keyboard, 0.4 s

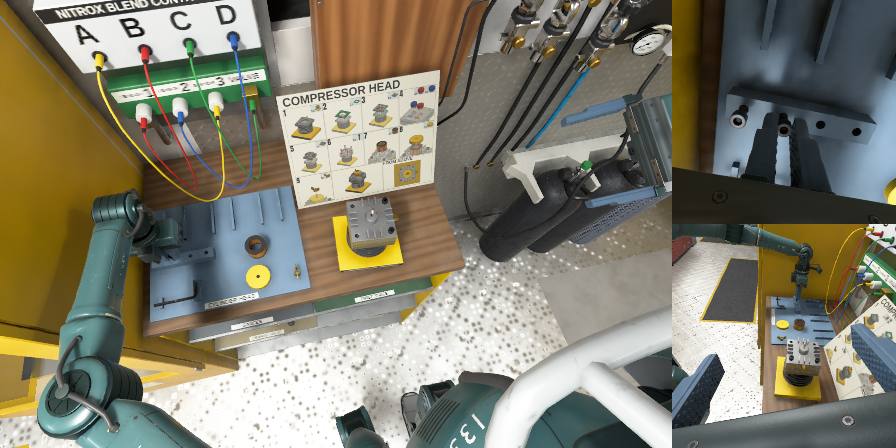R 349 412 291, -95 29 -13, -22 -31 92, 110. L -369 749 274, 0 100 -1, 98 0 21, 12. Base. Camera 807, 0 91 42, 100 0 0

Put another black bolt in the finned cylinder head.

L> d8 r39 w1 x4
